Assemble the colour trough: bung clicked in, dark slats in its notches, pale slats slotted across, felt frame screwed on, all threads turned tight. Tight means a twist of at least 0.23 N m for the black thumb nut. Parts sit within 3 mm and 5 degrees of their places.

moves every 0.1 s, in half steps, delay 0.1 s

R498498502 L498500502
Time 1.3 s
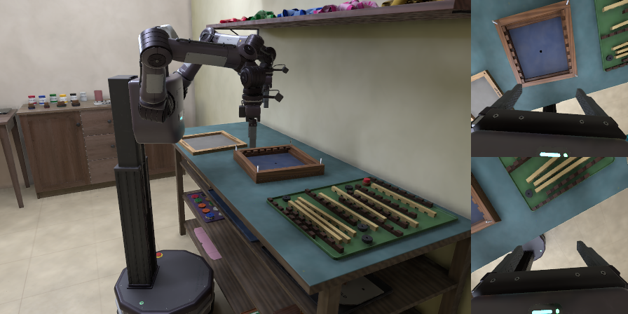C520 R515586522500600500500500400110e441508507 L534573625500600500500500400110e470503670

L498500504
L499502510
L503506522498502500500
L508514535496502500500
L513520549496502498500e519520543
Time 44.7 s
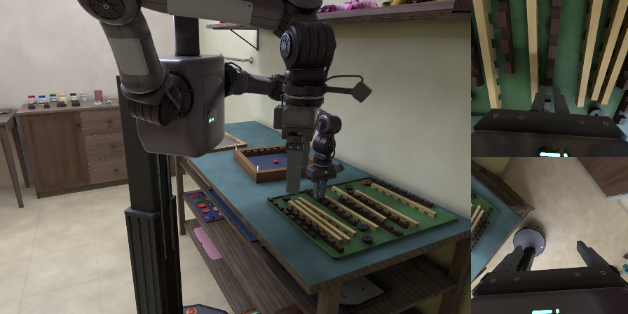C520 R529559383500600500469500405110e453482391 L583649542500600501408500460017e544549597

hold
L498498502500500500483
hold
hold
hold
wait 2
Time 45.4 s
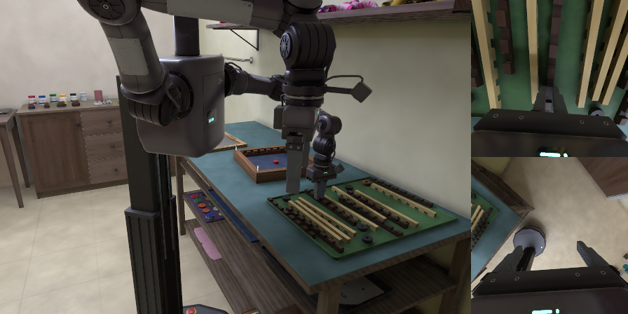C520 R528559383500600500469500405110e453482391 L583649542500600501408500460012e544550597

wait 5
L498500502
hold
hold
L498478502
L498454502
L498428502
L497410508e493462516
L493416538e478454531
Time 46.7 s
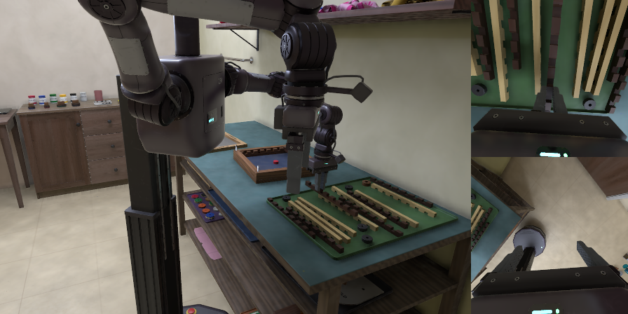C520 R529559383500600500469500405110e453482391 L583640542500600500408500460012e543546599

L485438569500500500500e457462547
L482468593498502500500
L481490603
L483498607500502500500
L483500607500504500500
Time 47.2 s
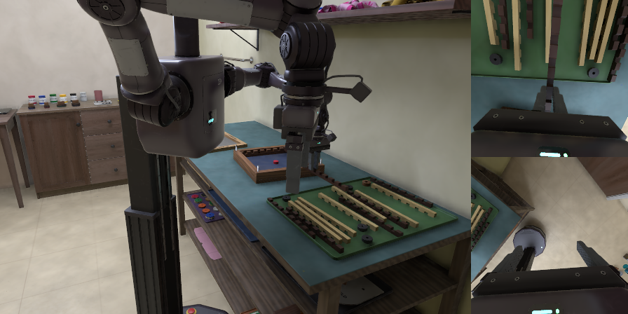C520 R528559383500600500469500405110e453482391 L579626565500600499408500461012e529538612

L483500605498504500500
L481498605
L481498605500502498500
L481498605500504498500
L483498605
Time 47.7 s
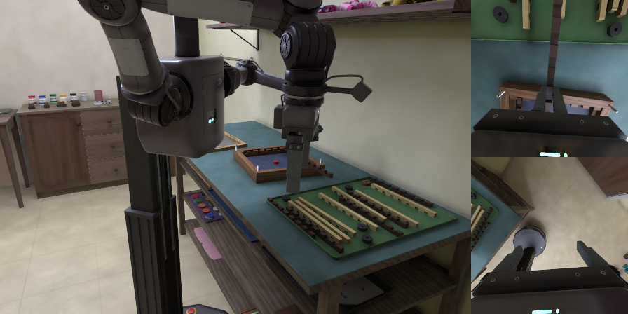C520 R529559383500600500469500405110e453482391 L575627594501600498407500464012e511537621

L483498607500504500500
L481498605
L481498605500504498500
L481498605
L481496603500502500500
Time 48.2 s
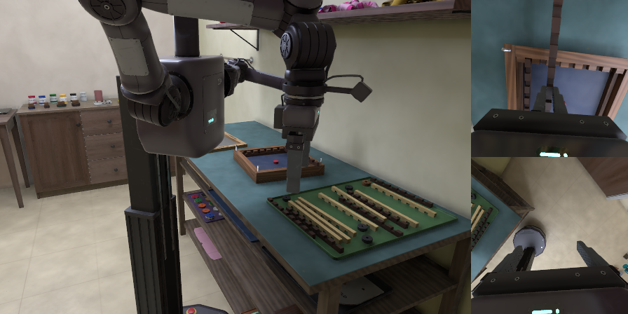C520 R529559383500600500469500405110e453482391 L571627621501600498405500467012e500535624

L481496605500504500500
L483500603
L484510597500502500500
L484520585
L490528553
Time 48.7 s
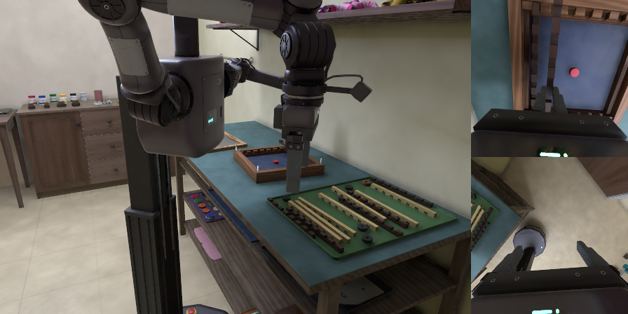C520 R529559383500600500469500405110e453482391 L567628650501600496405499470012e502534624

L494530524
L496518506
hold
L496496498500500498500
hold
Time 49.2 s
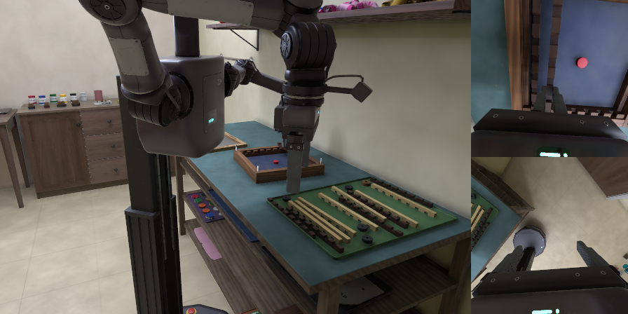C520 R529559383500600500469500405110e453482391 L565634658501600497405500470012e507536622

hold
hold
hold
L498498496
L498498494
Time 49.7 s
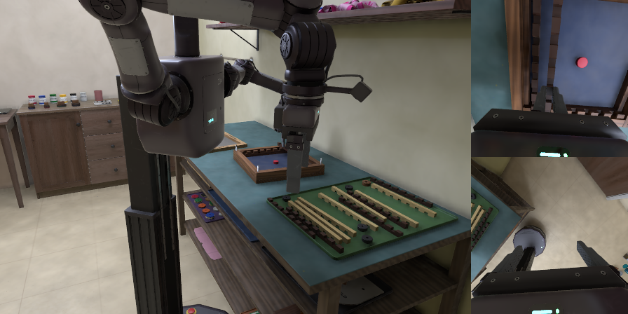C520 R529559383500600500469500405110e453482391 L565634658501600497405500470012e507536623

hold
hold
hold
L496500500
L496504500
L496508498
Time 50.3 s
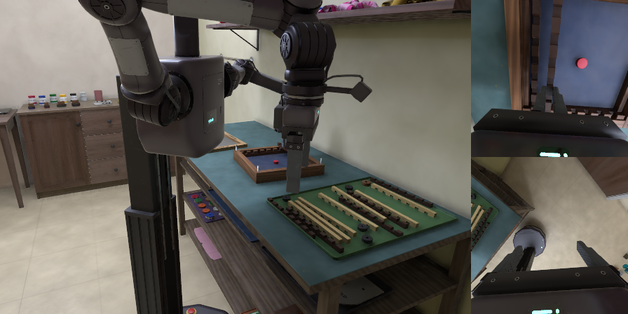C520 R529559383500600500469500405110e453482391 L565634658501600497405500470012e507536623

L496508498
L496508500
L496508500
L496508500
L498508500
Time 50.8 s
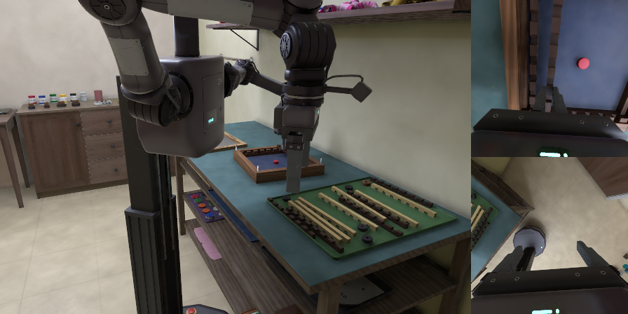C520 R529559383500600500469500405110e453482391 L565637658501600497405500470012e507536622

L498508500
L496510500
L498510500502500500500
L498508498504500500500
L496506498504500502500
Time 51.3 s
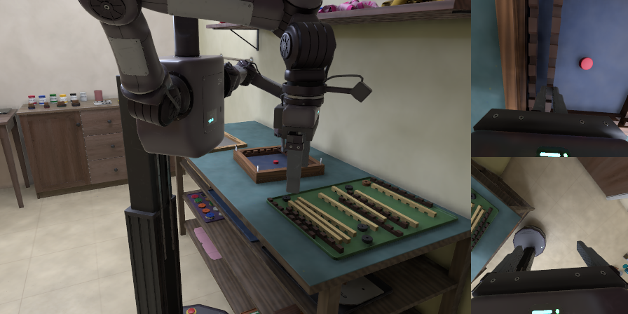C520 R529559383500600500469500405110e453482391 L565640658501600498405500470012e509537622

L496504498504500502500
L498502498
L498500498
L498500498
hold
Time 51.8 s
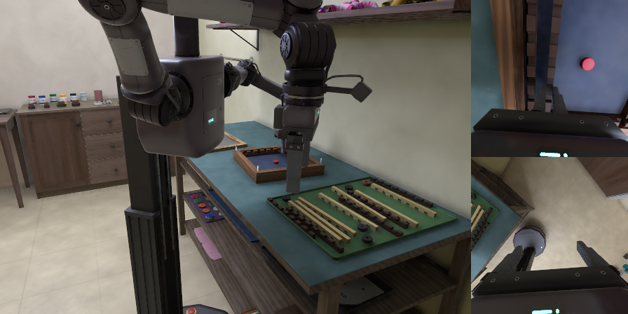C520 R529559383500600500469500405110e453482391 L565642658500600500405500470012e509537622

hold
L498498498500500498511
hold
hold
hold
hold
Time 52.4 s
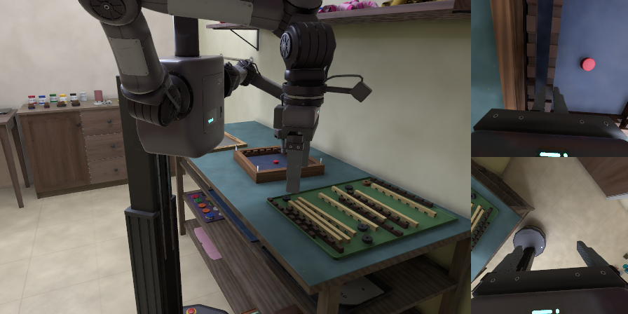C520 R529559383500600500469500405110e453482391 L565642658500600501405500470022e509537622

L496498500
hold
hold
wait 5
L498478498
L500456494500500500495
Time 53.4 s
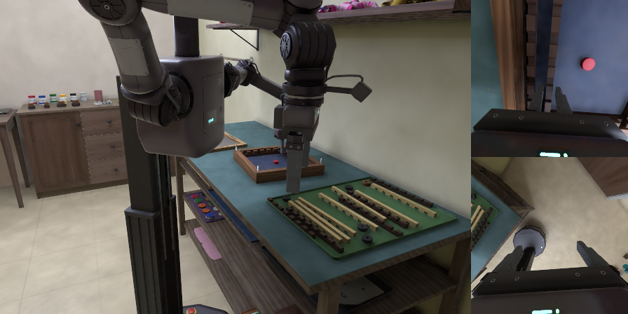C520 R529559383500600500469500405110e453482391 L565641658500600500405500470023e509537622

L510444473
L522442445
L535462422
L544486409500498502500
L549498403
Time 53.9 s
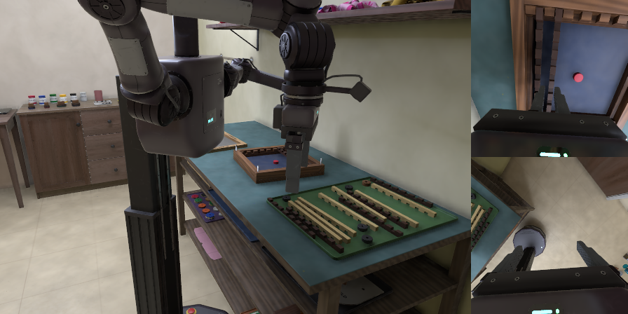C520 R528559383500600500469500405110e453482391 L570630648501600501405501470018e505535623

L546500405500498500500
L544498405
L544498405498498500500
L544498405498496500500
L545498403e553508480
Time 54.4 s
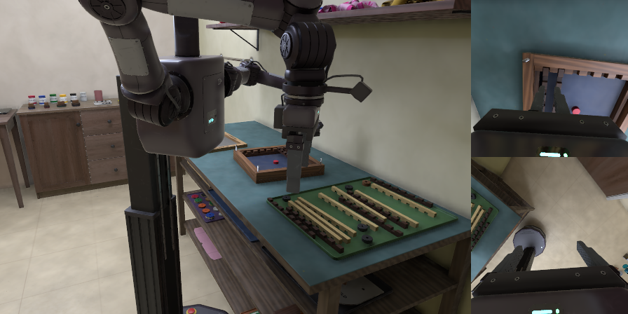C520 R529559383500600500469500405110e453482391 L585630619500600500405500467018e514537620

L547498403500498500500e558504474
L546498405500498500500
L544498405500498500500
L542498405500498500500
L544498405500496498500
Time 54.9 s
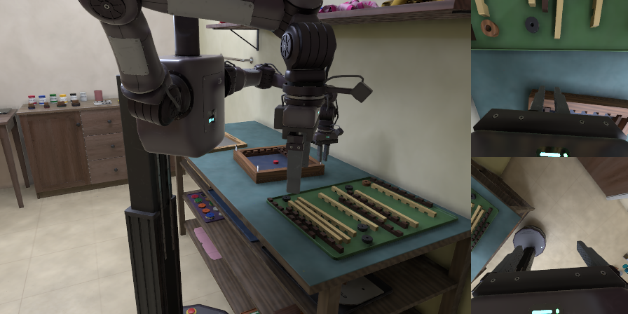C520 R529559383500600500469500405110e453482391 L598630592499600500406500465018e529539612

L544498405
L545498403500498500500e564492436
L544498405500498500500e565480428
L546496405e563480420
L544498405500498500500e558486412
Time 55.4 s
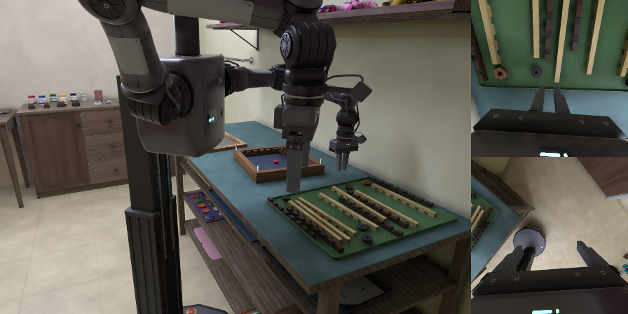C520 R529559383500600500469500405110e453482391 L611630565500600500407500463018e546539597

L546496405e557490404
L544500409500498498500e547498401
L539520420
L528542436
L514546463
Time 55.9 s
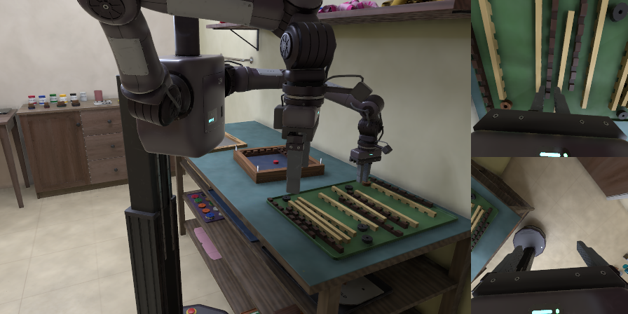C520 R529559383500600500469500405110e453482391 L624633541500600500408500461018e559538572

L505538486
L498522502
hold
hold
hold
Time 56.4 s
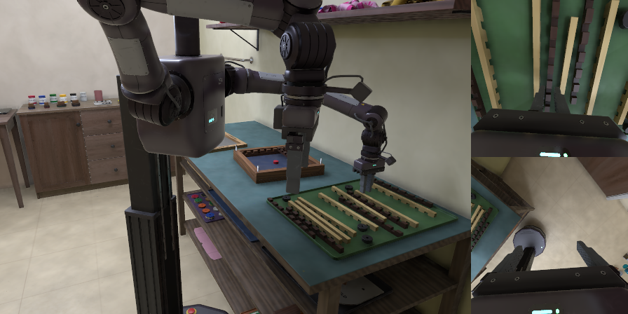C520 R528559383500600500469500405110e452482391 L625640538500600500408500462018e561543564

hold
hold
hold
L496498504
hold
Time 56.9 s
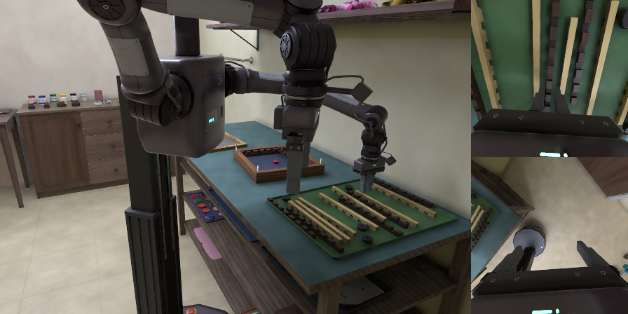C520 R529559383500600500469500405110e453482391 L626640538500600500408500462018e561543564

hold
hold
L496514502500498500500
L496530504
L496534504
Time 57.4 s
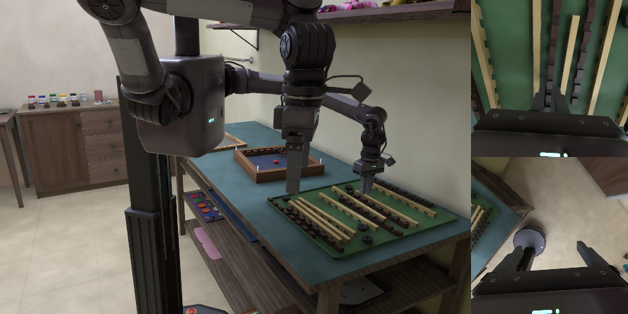C520 R528559383500600500469500405110e453482391 L625642538500600500408500461018e561544564

L498528502
L496524502
L496516502
hold
L496500500
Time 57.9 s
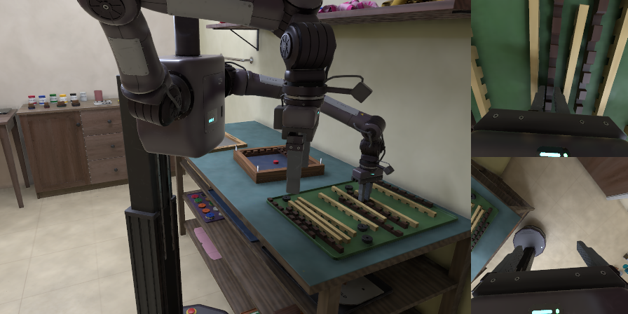C520 R529559383500600500469500405110e453482391 L625649538500600500408500461018e561549561

L496498500500500500482
hold
hold
hold
hold
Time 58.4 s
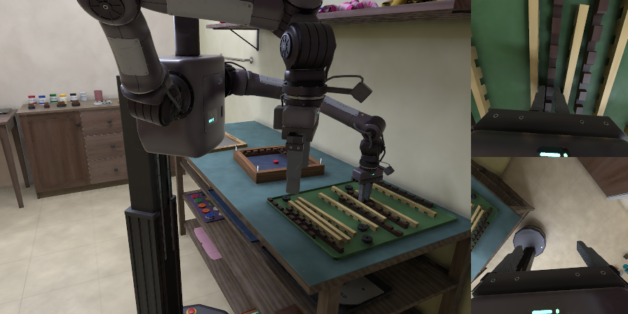C520 R529559383500600500469500405110e453482391 L625650538500600500408500461017e561549560

hold
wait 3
L496478502
L496454502
L496428504
L491414507
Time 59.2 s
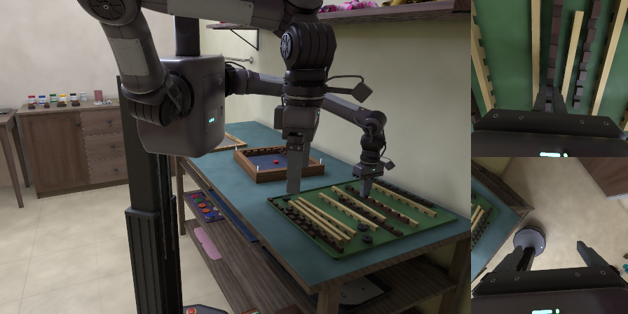C520 R529559383500600500469500405110e453482391 L625643538500600501408500461012e561546563

L478418529
L464434556e479450569
L453462577e470458582
L444488588498502502500e460480586
L442500592
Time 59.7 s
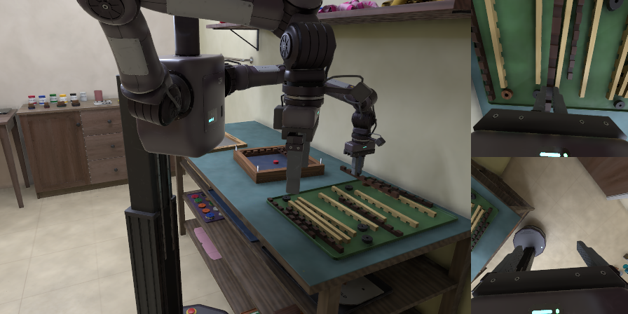C520 R528559383500600500469500405110e453482390 L619626549501600500408501461012e556533581

L444500590498502500500
L446498589
L444498588500504500500
L444498588
L444498588500502500500
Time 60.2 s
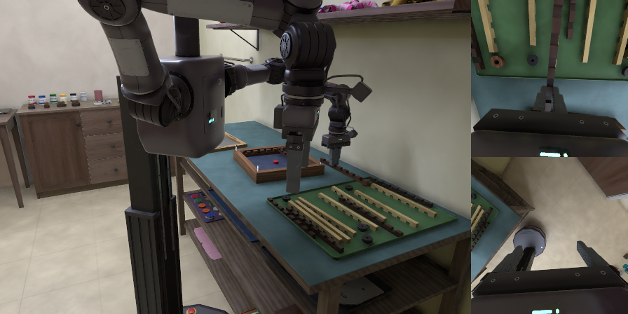C520 R529559383500600500469500405110e453482391 L603627577500600499407500464012e540533604

L444498588498502500500
L444498588
L444498588500502500500
L446498589500504500500
L446498589
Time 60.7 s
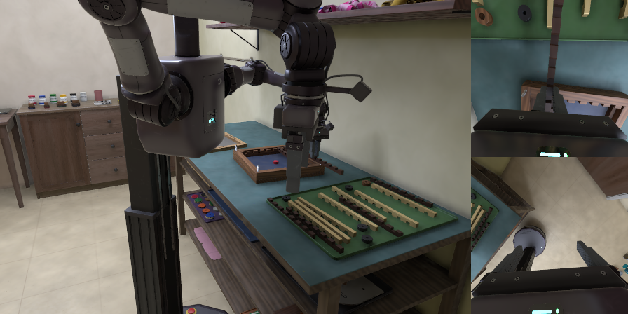C520 R529559383500600500469500405110e453482391 L589627599501600498406500465012e520537618

L444498588500502500500
L444498588500502500500
L444498588500502500500
L444498586498502500500e455494509
Re506496500 L444498586498502498500e461482507
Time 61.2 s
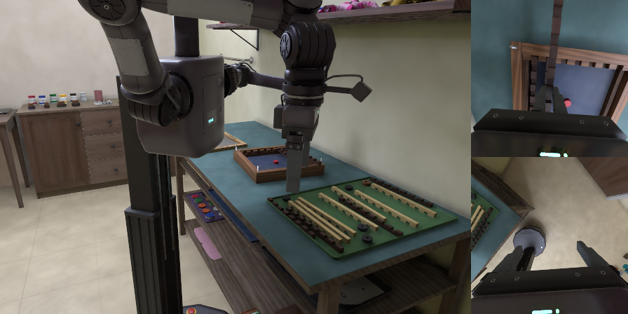C520 R529559383500600500469500405110e453482391 L573627627500600497405499468012e503540623

Re502498502 L444498588500502498500e470474506
L446500587e478474503
L451508579500502500500
L455520569
L471530544
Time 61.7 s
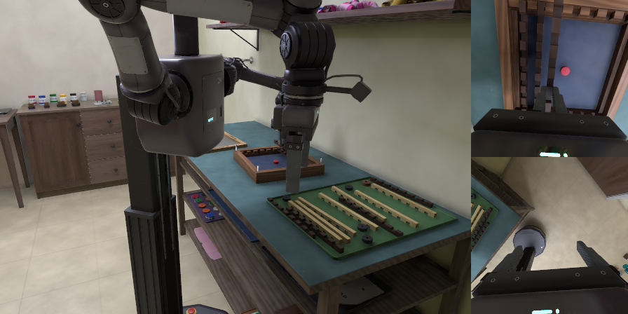C520 R528559383500600500469500405110e453482391 L559628651501600496405500470012e495534625

L487532519
L496518504
hold
L496498498
hold
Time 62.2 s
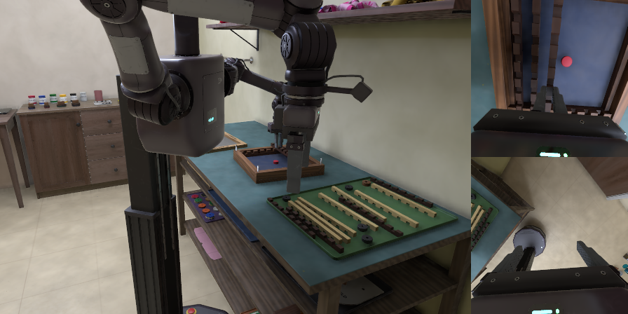C520 R529559383500600500469500405110e453482391 L556634655501600496405500470012e496534625

hold
L498502498
L498508498
L498508498
L498508498
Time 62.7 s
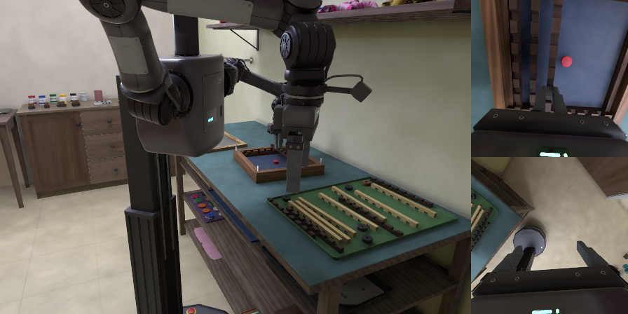C520 R529559383500600500469500405110e453482391 L556635655501600496405499470012e497534625

L498508498
L498508498
L498508500
L496508502
L496508502502498500500
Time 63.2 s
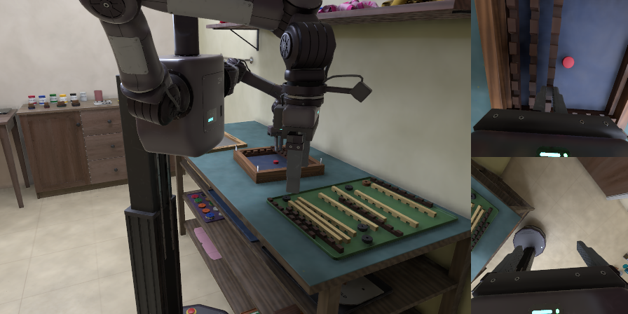C520 R529559383500600500469500405110e453482391 L556638655501600496405500470012e498535624

L496510500
L496510500502500500500
L496508498504500500500
L498506498506500500500
L498504498
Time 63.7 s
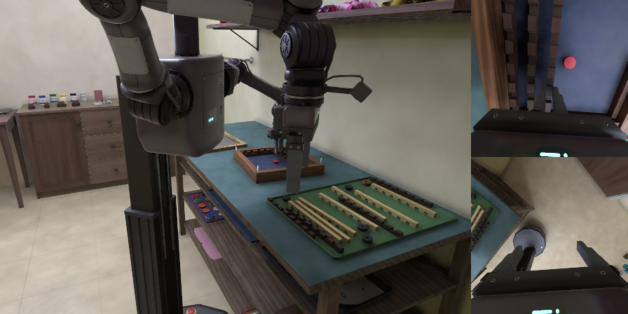C520 R529559383500600500469500405110e453482391 L556641655501600499405500469012e499535624

L498502498
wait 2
L498500500
hold
L498500500500500500511
hold
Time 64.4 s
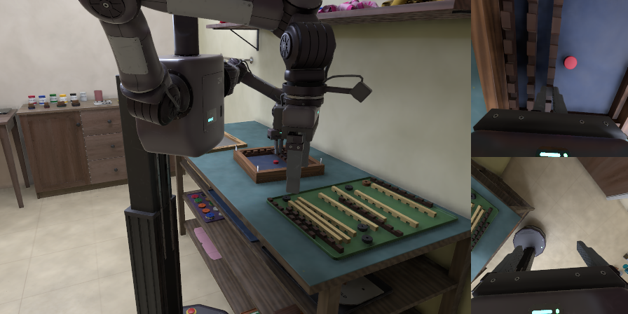C520 R529559383500600500469500405110e453482391 L556642655500600500405500469012e499535624

hold
hold
hold
L498498498
hold
hold
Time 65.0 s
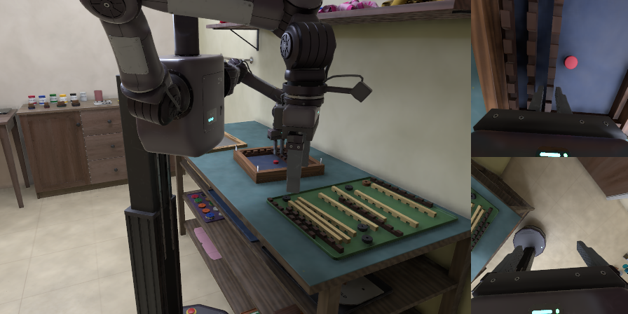C520 R529559384500600500469500405110e453482391 L556642655500600500405500469023e499535624

hold
hold
L498498498
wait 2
L496494498
L496478496
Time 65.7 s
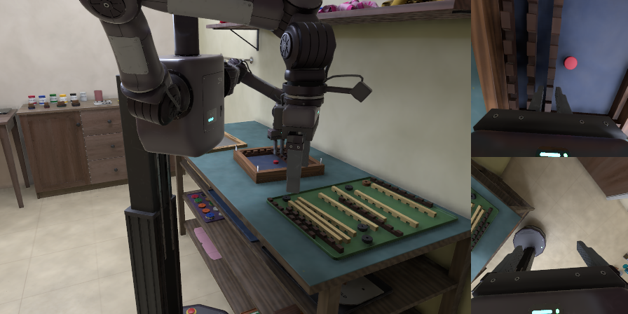C520 R529559383500600500469500405110e453482391 L556642655500600500405500469023e499535624

L501460492500500500495
L510446475
L519442449
L529460426
L536484410500498500500
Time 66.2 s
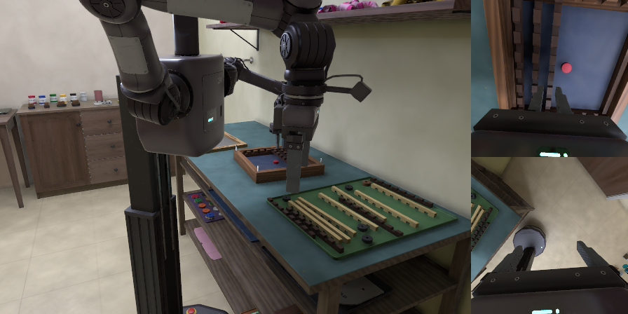C520 R528559383500600500469500405110e453482391 L559632649500600500405500469023e494533625

L541498402e524514500
L541500402498496500500
L540498404
L538498404500498500500
L539498402500498500500
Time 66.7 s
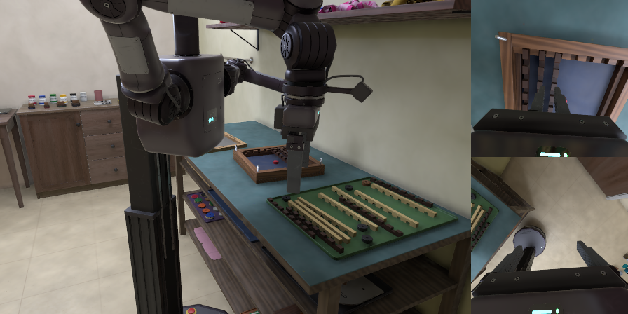C520 R529559383500600500469500405110e453482391 L569630626500600500406500467018e500535624

L539498402500496500500
L538498404
L540498404500498500500
L540498404500496500500
L538498404
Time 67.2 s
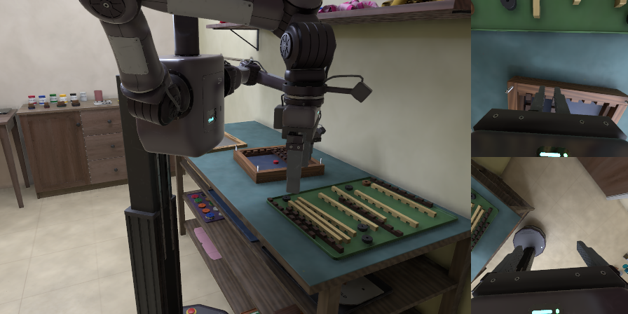C520 R529559383500600500469500405110e453482391 L582630597500600500407500464018e516537620

L539498402500498500500
L541498402500496500500
L540498404
L538498406498498500500e568504444
L538498404498496498500e564500440
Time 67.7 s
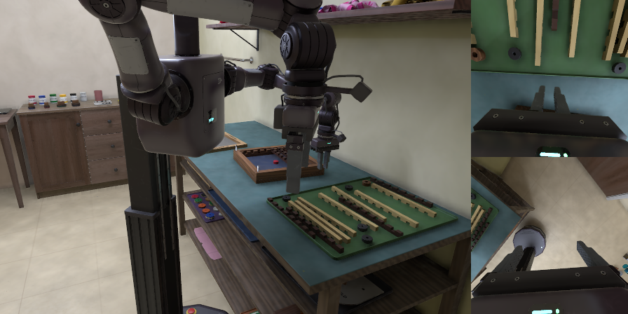C520 R529559383500600500469500405110e453482391 L593630570500600501408500461018e535540608

L540498404500496498500e563502432
L538498404500498500500e567492420
L539498402500498500500e564480412
Re508498503 L540496404e556474406
L538502408500498500500e549486401
